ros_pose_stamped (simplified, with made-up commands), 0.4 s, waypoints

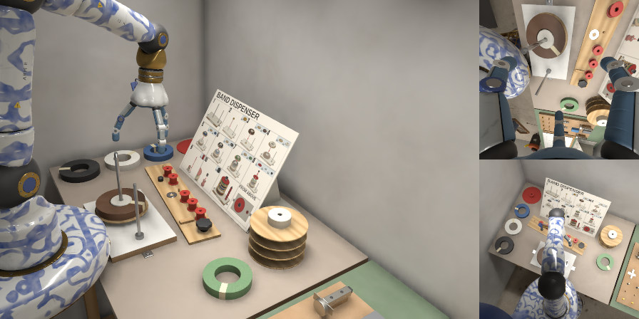R 385 135 240, -14 -6 -99, 89 -45 -10, 138, tips 0 -78 147, 67 38 147, -66 38 147. Base. Camera 55 -776 676, 50 74 -46, 84 -54 4
pose: {position: {x: 0.3851, y: 0.1347, z: 0.2403}, orientation: {x: -0.849, y: -0.523, z: 0.076, w: 0.012}}
gripper: {position: 0.1383}
thumb: {thumb_x: 0.0000, thumb_y: -0.0781, thumb_z: 0.1465}
index: {index_x: 0.0668, index_y: 0.0385, index_z: 0.1466}
middle: {middle_x: -0.0661, middle_y: 0.0381, middle_z: 0.1467}
base: {forward: 0.0000, left: 0.0000, turn_left: 0.000}

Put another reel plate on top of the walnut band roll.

pose: {position: {x: 0.4412, y: 0.0395, z: 0.2198}, orientation: {x: -0.860, y: -0.506, z: 0.067, w: 0.004}}
gripper: {position: 0.1078}
thumb: {thumb_x: 0.0000, thumb_y: -0.0659, thumb_z: 0.1466}
index: {index_x: 0.0487, index_y: 0.0286, index_z: 0.1464}
middle: {middle_x: -0.0489, middle_y: 0.0284, middle_z: 0.1466}
